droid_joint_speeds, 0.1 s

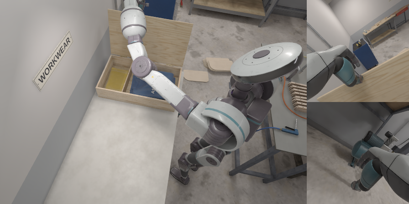R joints 3 32 -43 58 16 13 14, 352 -294 382, 17 9 -98, 88 43 20, 64, tips 21 16 153, 30 100 155, 5 101 155. L joints 99 0 -55 45 81 -64 -20, 894 -218 1369, 13 -24 -96, -49 83 -27, 34, tips 22 -32 152, 30 -85 154, 6 -87 154. Torso joints 559. Base. Camera 32 710 2146, 32 -45 -84, -75 -66 6

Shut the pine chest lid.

[0.00, 0.00, 0.00, 0.00, 0.00, 0.00, 0.00, 0.46, 0.000, 0.000, 0.000, 0.000, 0.000, 0.000, 0.000, 0.000, 0.000, -0.04, 0.02, -0.01, 0.06, -0.02, 0.01, 0.02, 0.67, 0.000, 0.000, 0.000, 0.000, 0.000, 0.000, 0.000, 0.000, 0.000, 0.000, 0.000, 0.000, 0.00]
